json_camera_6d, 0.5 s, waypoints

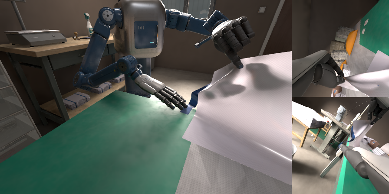R 66 52 726, 17 89 41, 89 5 -46, 42, tips 79 147 106, 38 204 137, 6 217 145, -25 206 138, -57 175 121. L 322 -116 457, 35 89 -27, 59 1 81, 0, tips 18 -57 177, 24 -74 179, 9 -64 89, -14 -61 80, -31 -59 72. Camera 1062, 0 -87 -49
{"right": {"position": [0.066, 0.052, 0.726], "rotation": [0.430, -0.445, 0.786, 0.887, 0.047, -0.459], "gripper": 0.042, "thumb": [0.079, 0.147, 0.106], "index": [0.038, 0.204, 0.137], "middle": [0.006, 0.217, 0.145], "ring": [-0.025, 0.206, 0.138], "little": [-0.057, 0.175, 0.121]}, "left": {"position": [0.322, -0.116, 0.457], "rotation": [-0.724, 0.449, 0.524, 0.591, 0.013, 0.807], "gripper": 0.000, "thumb": [0.018, -0.057, 0.177], "index": [0.024, -0.074, 0.179], "middle": [0.009, -0.064, 0.089], "ring": [-0.014, -0.061, 0.080], "little": [-0.031, -0.059, 0.072]}}

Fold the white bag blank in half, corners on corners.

{"right": {"position": [0.078, 0.074, 0.695], "rotation": [0.293, -0.479, 0.827, 0.944, 0.007, -0.330], "gripper": 0.039, "thumb": [0.079, 0.147, 0.106], "index": [0.038, 0.203, 0.137], "middle": [0.007, 0.212, 0.152], "ring": [-0.025, 0.205, 0.138], "little": [-0.057, 0.175, 0.121]}, "left": {"position": [0.321, -0.116, 0.454], "rotation": [-0.725, 0.448, 0.523, 0.591, 0.015, 0.807], "gripper": 0.000, "thumb": [0.023, -0.071, 0.173], "index": [0.026, -0.059, 0.174], "middle": [0.009, -0.064, 0.089], "ring": [-0.014, -0.062, 0.079], "little": [-0.030, -0.059, 0.072]}}
